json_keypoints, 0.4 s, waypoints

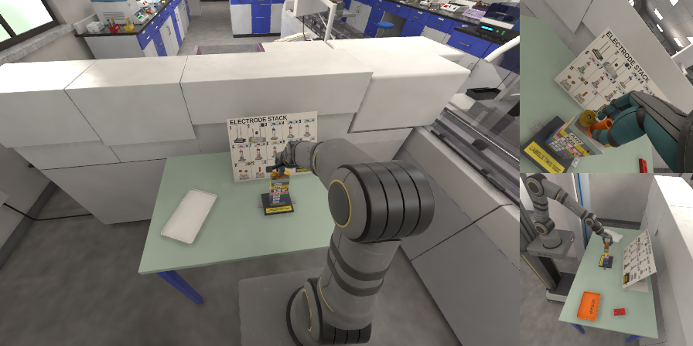R 504 3 213, 0 0 -100, 100 0 0, 16, tips 13 25 105, 20 54 105, 5 54 105. Base. Head -8 48. Camera 17 148 762, 66 -9 -74, -14 -99 0
{"arm": {"points": [503.4, 3.5, 333.4, 485.7, 3.1, 213.4, 522.1, 3.2, 213.5], "thumb": [13.0, 24.7, 104.8], "index": [19.9, 53.9, 105.3], "middle": [5.2, 53.6, 105.4]}, "base": [0.0, 0.0, 0.000], "head": [-0.138, 0.838]}

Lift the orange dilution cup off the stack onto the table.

{"arm": {"points": [504.6, 3.3, 333.5, 490.3, 3.1, 213.6, 517.7, 3.1, 213.5], "thumb": [13.0, 32.4, 103.1], "index": [19.4, 49.6, 104.4], "middle": [5.2, 49.2, 104.0]}, "base": [0.5, 0.6, -0.001]}
